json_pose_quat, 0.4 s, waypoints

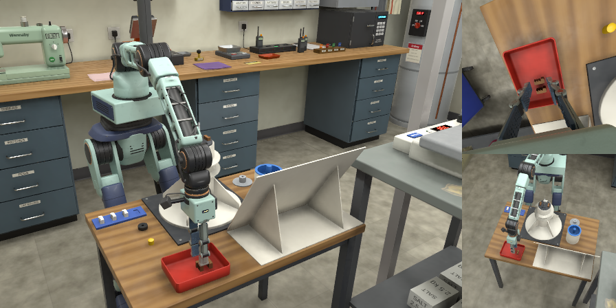R 681 -150 47, 6 -2 -100, -98 17 -6, 40. Base. Camera 1421 -655 737, -71 58 -40, 63 77 1
{"arm": {"position": [0.681, -0.150, 0.047], "rotation": [0.015, -0.644, 0.764, -0.026], "gripper": 0.040}, "base": [0.000, 0.000, 0.000]}

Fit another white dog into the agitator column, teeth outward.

{"arm": {"position": [0.637, -0.155, 0.068], "rotation": [0.015, -0.644, 0.764, -0.028]}, "base": [-0.001, 0.000, 0.000]}
